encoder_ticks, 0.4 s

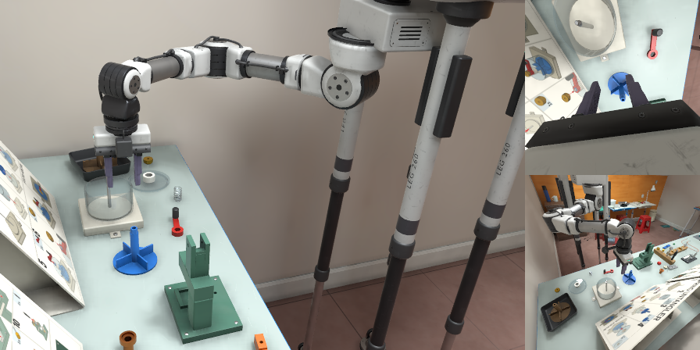R joints 56 85 -85 103 86 -96 139, 742 -40 155, 1 0 -100, -100 4 -1, 46. Torso joints 647. Base. Camera 870 985 743, -36 -80 -48, -93 36 8
2685,3020,1084,3225,3030,957,3635,46,647,0,0,2048

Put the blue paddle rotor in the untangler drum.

2588,2996,1060,3235,3005,974,3789,46,647,0,0,2048
